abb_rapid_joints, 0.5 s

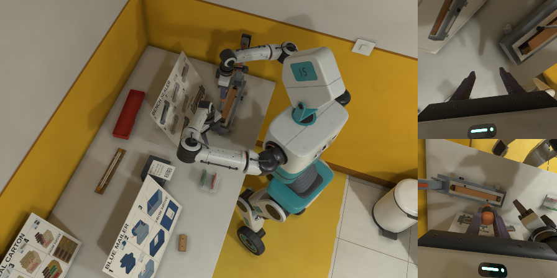R joints 100 1 -82 69 97 -101 35, 479 41 231, 0 0 -100, -56 83 0, 29. L joints 108 45 -121 110 -72 69 53, 390 187 76, -15 -11 -98, -5 -99 11, 72. Torso joints 328. Base. Camera -275 925 1788, 34 -36 -87, -68 -73 4
T_ROB_R: MoveAbsJ [100.2,1.0,-82.1,68.6,96.8,-101.1,35.2], vmax, fine, tool0;
T_ROB_R: g_MoveTo 28.6;
T_ROB_L: MoveAbsJ [108.4,45.0,-121.1,110.0,-71.9,68.6,52.8], vmax, fine, tool0;
T_ROB_L: g_MoveTo 71.8;
Set_torso [327.8];
Set_base [0.0,0.0,0.0];

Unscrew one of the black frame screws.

T_ROB_R: MoveAbsJ [100.7,1.1,-83.1,68.7,97.6,-100.5,96.4], vmax, fine, tool0;
T_ROB_R: g_MoveTo 0.2;
T_ROB_L: MoveAbsJ [108.3,45.0,-121.1,110.0,-71.9,68.5,52.8], vmax, fine, tool0;
Set_torso [328.7];
